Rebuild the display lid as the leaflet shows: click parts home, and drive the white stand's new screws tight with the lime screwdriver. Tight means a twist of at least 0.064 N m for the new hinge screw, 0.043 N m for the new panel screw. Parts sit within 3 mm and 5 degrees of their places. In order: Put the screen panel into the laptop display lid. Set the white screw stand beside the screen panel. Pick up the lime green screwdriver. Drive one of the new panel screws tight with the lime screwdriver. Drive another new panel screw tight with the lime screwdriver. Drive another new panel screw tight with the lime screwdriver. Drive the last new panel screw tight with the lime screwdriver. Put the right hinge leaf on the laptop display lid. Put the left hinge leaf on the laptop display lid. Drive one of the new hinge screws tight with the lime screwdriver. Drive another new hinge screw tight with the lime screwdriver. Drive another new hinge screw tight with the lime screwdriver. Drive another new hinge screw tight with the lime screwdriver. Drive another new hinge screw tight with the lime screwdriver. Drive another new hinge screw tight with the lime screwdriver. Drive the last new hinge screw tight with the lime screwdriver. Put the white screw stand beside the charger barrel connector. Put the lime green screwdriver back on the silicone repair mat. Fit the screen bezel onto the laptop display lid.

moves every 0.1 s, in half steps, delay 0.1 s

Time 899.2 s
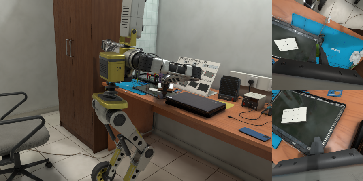C517 R561640683507578563599502487000e590573589 L506616726498600502409497542010e439553744

L500500500503380497500
L502500501503378497500e498494499
L502502501503378499500
L501500503503380499500
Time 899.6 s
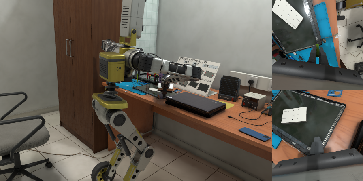C517 R561640683507578563599502487000e590574589 L507616726498600502411499455010e439552744

L499502502501388498500
L500506500501430498500
L502508501500474500500
hold
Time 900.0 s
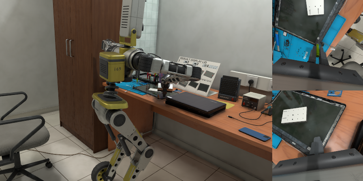C517 R561640683507578563599502487000e590574589 L507617726498600502447500415010e439553744

L500506500500508500500
L500506500500550500500
L500506500497596501500
L500504500497618501500e498498499
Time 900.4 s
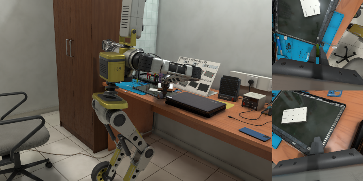C517 R561640683507578563599502487000e590574589 L507617726498600502421499439010e439553745

L500504500497622501500
L500504500497624501500
L499506502497624501500
L499506502496622501500e497496497
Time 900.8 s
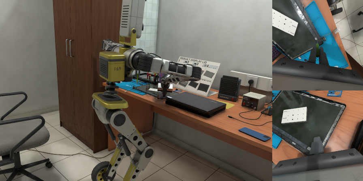C517 R561640683507578563599502487000e590573589 L506617726498600502403497524010e439553745

L499504502496622501500
L500504500497624501500
L500506500497624501500
L500506500497622501500
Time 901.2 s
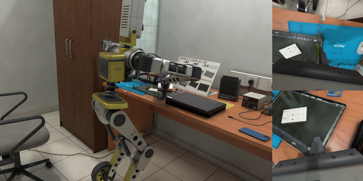C517 R561640683507578563599502487000e590573589 L506617726498600502458497591010e439553744

L499504502496622501500
L499504502495624502500
L500504500497624503500e500496500
L500506500497624501500
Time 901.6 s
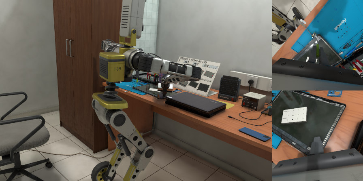C517 R561640683507578563599502487000e590574589 L506617726498600502545499589010e438553744

L500506500495622502500
L500506500495622502500
L500504500497624503500
L500504500497624503500
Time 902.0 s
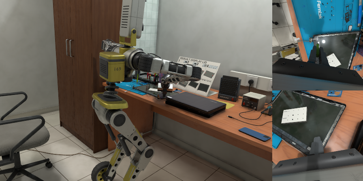C517 R561640683507578563599502487000e590573589 L506617726498600502598501520010e438554744

L500506500497622503500
L500506500497622503500
L500504500497624503500
L500504500497624503500e500498500
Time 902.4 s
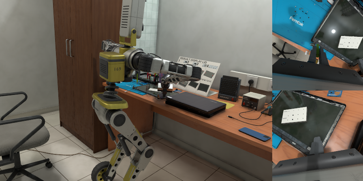C517 R561640683507578563599502487000e590574589 L506617726498600502576503436010e438554744

L500506500497622503500
L500506500497622503500
L500506500497616503500
L500504500497574501500
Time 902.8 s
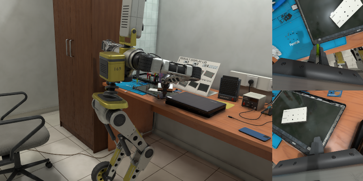C517 R561640683507578563599502487000e590573589 L507617726498600502492502400010e439554744

hold
L500504500500506500500
hold
hold
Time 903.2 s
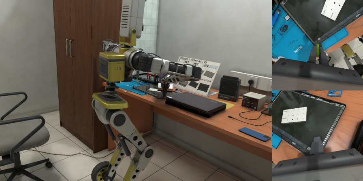C517 R561640683507578563599502487000e590573589 L507617726498600502487502401010e439554745

L499500502
L500494500500492500500
L500492500500450500500e498494499
L500490500503406499500e500494500
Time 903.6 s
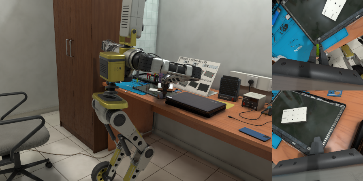C517 R561640683507578563599502487000e590573589 L506616726498600501503502400010e439554744

L501492503503386499500e498494499
L499494502503380499500e500498500
L499492502503380497500
L498494499503380497500
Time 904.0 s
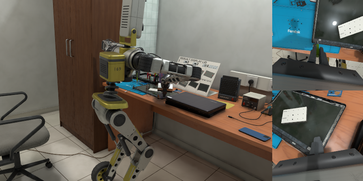C517 R561640683507578563599502487000e590573589 L506614726498600502578503438010e438554744

L500496500503380499500
L500500500501380498500e501496498
L500500500503378497500
L500500500503378497500
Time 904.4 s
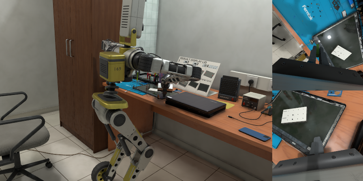C517 R561640683507578563599502487000e590574589 L506614726498600502597501523010e438553744

L498500499503380499500
L500500500503380499500
L501500498503380497500
L501500498503380497500e498496499
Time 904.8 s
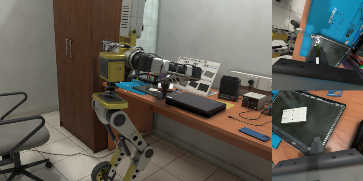C517 R561640683507578563599502487000e590573589 L506614726498600502543499590010e438554744

L500500500503380499500
L502500501503380499500
L501502498503378497500
L501500498503378497500
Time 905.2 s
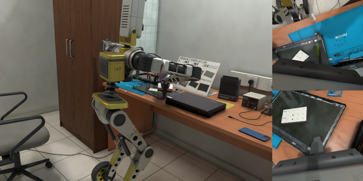C517 R561640683507578563599502487000e590573589 L506614726498600502455497589010e438554744

L500500500501380498500e501494498
L502500501501380498500
L502500501503380499500
L500502500503380499500
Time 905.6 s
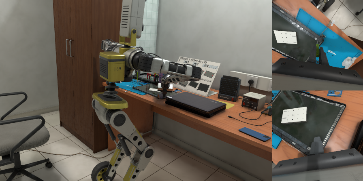C517 R561640683507578563599502487000e590573589 L506614726498600501402498521010e438553744

L502500501503378499500
L502500501503378499500
L501500503503380499500e500496500
L499500502503388499500
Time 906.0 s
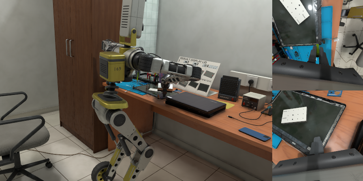C517 R561640683507578563599502487000e590573589 L507614726498600502423499436010e438553744

L500500500503430499500
L500502500500474500500
hold
hold
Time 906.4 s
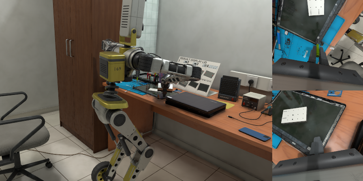C517 R561640683507578563599502487000e590573589 L507614726498600501447500415010e438553744

hold
L500506500
L500514500500498500500
L500516500
L502512501
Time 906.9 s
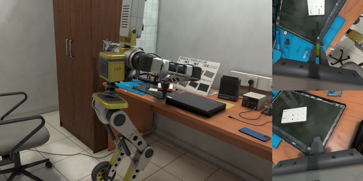C517 R561640683507578563599502487000e590573589 L506616726498600501447500415010e439554744

L502508501
L500506500
hold
L500504500500508500500
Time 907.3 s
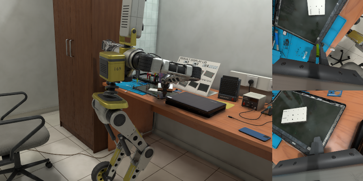C517 R561640683507578563599502487000e590573589 L507617726498600502447500415010e439554745

L500506500500550500500
L500506500497596501500
L500504500497616501500e501496498
L500504500497620501500
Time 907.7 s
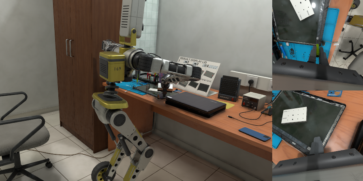C517 R561640683507578563599502487000e590573589 L507617726498600501410499457010e439554745

L500504500497622501500
L498504499497622501500
L498504499497622501500
L499504502497622501500
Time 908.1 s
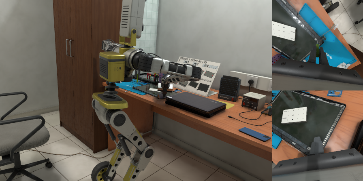C517 R561640683507578563599502487000e590573589 L506617726498600502410497544010e439554744

L499504502497622501500e499496497
L499504502497622501500
L500504500497622501500
L499506502497622501500
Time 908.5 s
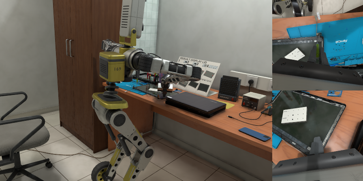C517 R561640683507578563599502487000e590574589 L506617726498600502479497598010e439554744

L499506502497622501500
L501504503496622501500
L502504501497622503500e502498501
L502504501497622501500
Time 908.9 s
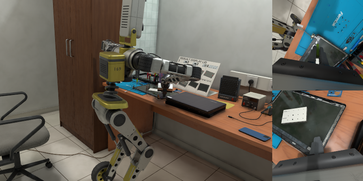C517 R561640683507578563599502487000e590573589 L506617726498600502563500577010e438554744

L502504501497622501500
L500504500496622501500e499496497
L502504501497622503500
L502504501497622503500
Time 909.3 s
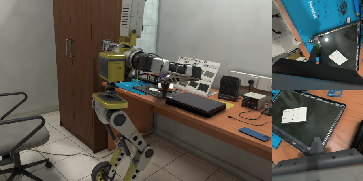C517 R561640683507578563599502487000e590573589 L506617726498600502600502498010e439553744

L502506501497622503500
L500504500496622501500
L500504500496622501500
L501504498497622501500e501494498
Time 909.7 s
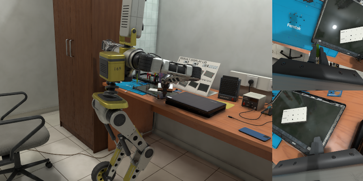C517 R561640683507578563599502487000e590573589 L506617726498600502560502420010e438554744

L503506499497622501500
L503504499497614501500
L500504500497572501500
hold
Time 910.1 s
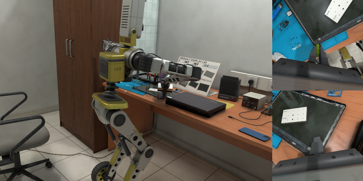C517 R561640683507578563599502487000e590573589 L507617726498600502490502401010e439553745

hold
L500504500500502500500
hold
hold
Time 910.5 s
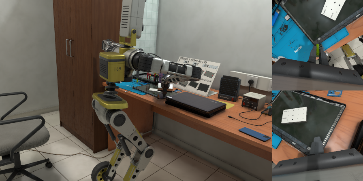C517 R561640683507578563599502487000e590574589 L507617726498600502487502401010e439553744

L500500500
L500496500500492500500
L500494500501450498500
L502496501501404498500
L500500500503384499500
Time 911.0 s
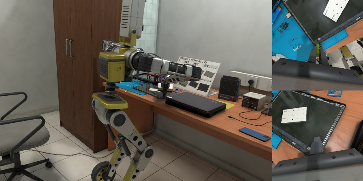C517 R561640683507578563599502487000e590574589 L507616726498600502513502401010e439554744

L499500502503380499500
L499500502503380497500e496498499
L499500502503380497500
L500500500503380499500
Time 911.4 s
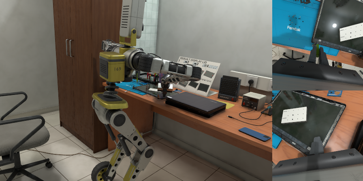C517 R561640683507578563599502487000e590573589 L506617726498600502585503448010e438554744

L498502499501380498500
L500500500501380496500e499498497
L500500500503378497500
L501500498503378499500
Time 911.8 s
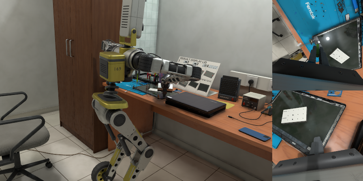C517 R561640683507578563599502487000e590573589 L506616726498600502594501534010e438554744

L499502497503380499500
L500500500503380499500
L500500500503380499500e500498500
L500500500503380497500
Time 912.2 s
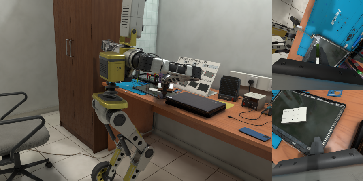C517 R561640683507578563599502487000e590573589 L506617726498600502531499595010e438554744

L501500498503380497500
L501500498503378499500e502496501
L500500500503378499500
L502500501503380499500
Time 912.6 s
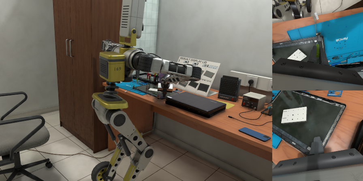C517 R561640683507578563599502487000e590573589 L506617726498600502445497584010e438554744

L500502500503380499500
L502500501503380497500e503494499
L502500501503380497500
L502500501503380499500
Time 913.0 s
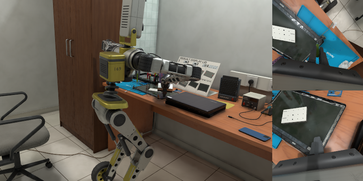C517 R561640683507578563599502487000e590573589 L507617726498600502400498498010e439553744

L500500500503378499500
L500500500503378499500
L502502501501388498500
L502506501501430498500
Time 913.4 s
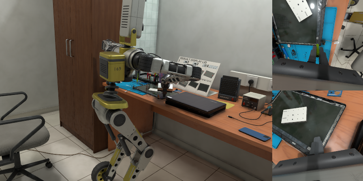C517 R561640683507578563599502487000e590573589 L507617726498600502431500428010e439554745

L500508500501474498500
L499506502
L499504502500508500500
L500506500499550502500e504490499
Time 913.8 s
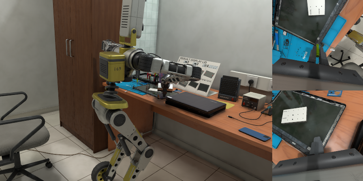C517 R561640683507578563599502487000e590573589 L507617726499600502447500415010e439554744

L500506500499596502500
L500504500497618503500
L499504502497622501500
L500504500497624501500
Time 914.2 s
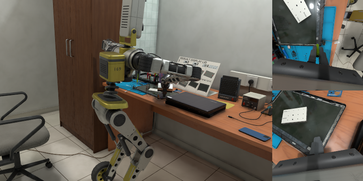C517 R561640683507578563599502487000e590573589 L507617726497600501405498468010e439553745

L500504500497624501500
L499504502497622501500
L499504502497622501500e496498499
L499504502497622501500
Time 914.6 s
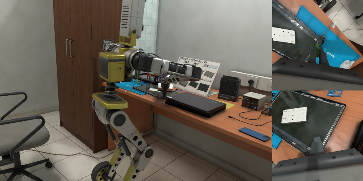C517 R561640683507578563599502487000e590574589 L506617726497600501416497554010e439554744

L499504502497624501500
L499504502497624501500
L499506502497622501500e496496499
L501506503497622501500
